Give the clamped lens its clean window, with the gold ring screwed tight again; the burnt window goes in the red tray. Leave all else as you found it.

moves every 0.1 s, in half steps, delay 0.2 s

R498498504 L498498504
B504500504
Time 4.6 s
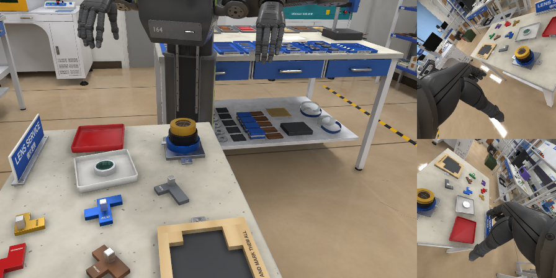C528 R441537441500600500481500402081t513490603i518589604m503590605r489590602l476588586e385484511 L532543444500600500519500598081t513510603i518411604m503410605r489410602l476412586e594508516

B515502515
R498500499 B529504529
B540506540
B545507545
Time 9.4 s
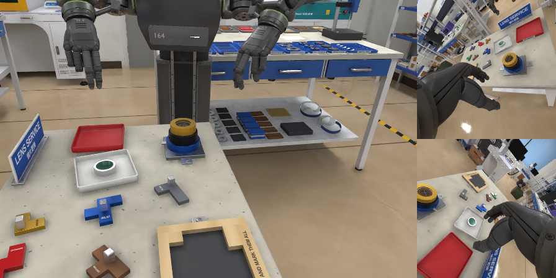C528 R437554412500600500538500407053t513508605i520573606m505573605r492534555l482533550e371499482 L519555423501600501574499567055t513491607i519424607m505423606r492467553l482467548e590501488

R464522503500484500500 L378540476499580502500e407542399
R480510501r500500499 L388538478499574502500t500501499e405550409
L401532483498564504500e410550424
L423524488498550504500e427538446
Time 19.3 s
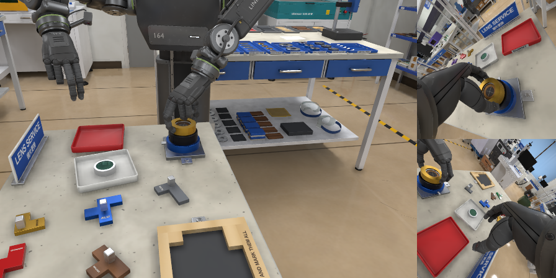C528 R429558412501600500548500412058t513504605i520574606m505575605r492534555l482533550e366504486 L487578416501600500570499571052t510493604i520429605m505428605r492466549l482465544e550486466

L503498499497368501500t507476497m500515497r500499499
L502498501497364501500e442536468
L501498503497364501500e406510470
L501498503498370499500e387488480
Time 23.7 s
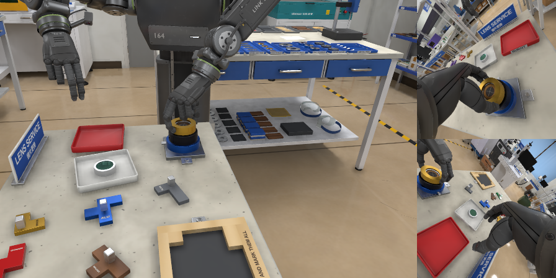C528 R429558412500600500548500412058t513504605i520574606m505575605r492534555l482533550e366504486 L487578416500600500573500569052t512493604i520429605m504429605r492466549l482467544e550486466

L502498501496376500500
L502496501496366500500t507476497i499513499m501515497r499499499l500499499
L499498502498366499500e420518469
L499498502498368499500e391496475
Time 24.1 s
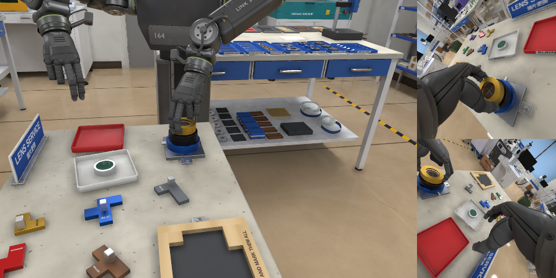C528 R430558412500600500548500412058t513504605i520574606m505575605r492534555l482533550e366504486 L487578416500600501517500599052t513493604i520428605m505429605r492465548l482466543e554497462

L498498504498378499500e384486483
L498498504499392497500t502480498i499510499m500511498e392486490
L498498504499420497500t500492500i500504500m500504500e413486497
L499498502499448497500t500501500i500499500m500499500e434484503
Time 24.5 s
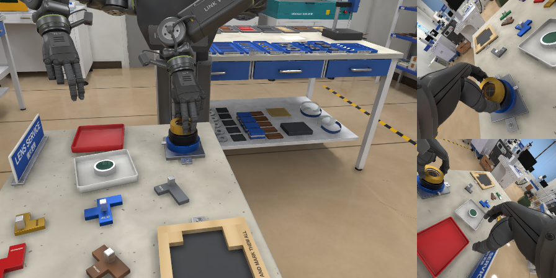C528 R429558412500600500548500412058t513504605i520574606m505575605r492534555l482533550e366504486 L487578416499600500447500585052t514493604i519428605m505429605r491465547l482465543e537496459

L499498502498472499500t500501500i500499500m500499500
Lt501502500i500498500m500499500
L501498503t501502500i500498500m500498500
Lt500505500i500495500m500496500r500500501l500500501
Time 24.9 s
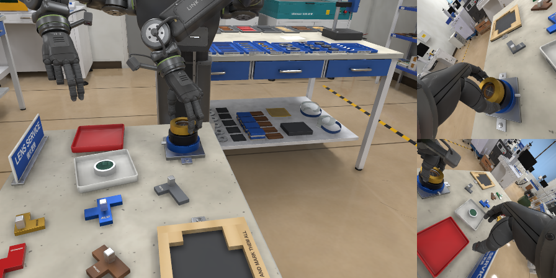C528 R429558412500600500548500412058t513504605i520574606m505575605r492534555l482533550e366504486 L487578416500600499428500570057t513495604i520426605m505426605r491465547l482465543e529493459

Lm500495500r500500503l500500502
L501498503500502500500i500498500m501497500r500501503l500501503
L501498503500508500500t499501500m501500500r500501505l501502505
L502498501500516500500t499500500i500501500r500501504l500501503
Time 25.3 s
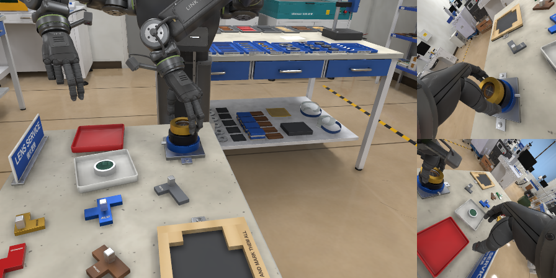C528 R429558412500600500548500412058t513504605i520574606m505575605r492534555l482533550e366504486 L487578416500600499428500570066t513500604i520421605m505422605r491465550l482466545e529493459

L504500502500540500500r500501504l500500502
L504500502500566500500t500499500l500500501
L503500503500596500500r500500502l501500501e585506504
L503498503500616500500l500500501e614522508
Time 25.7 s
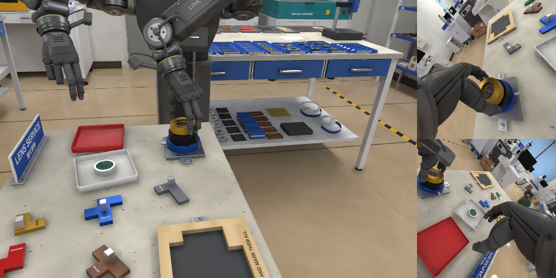C528 R429558412501600500548500412058t513504605i520574606m505575605r492534555l482533550e366504486 L487578416500600500444501583065t513500604i520422605m506422605r491466554l482467548e533492460

L503498503502628501500l500500501e632544511
L503498503500632500500
L504500502500634500500e608542522
L503500503500632500500l501500501
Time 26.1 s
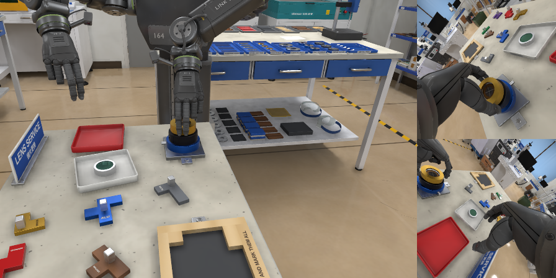C528 R429558412500600500548500412058t513504605i520574606m505575605r492534555l482533550e366504486 L487578416501600501511499599064t513499604i520422605m506422605r491466555l482467549e552497462

L502498501499622502500e546516515
L501496498498606504500e534528507
L499496497498598504500
L499498497501600503500
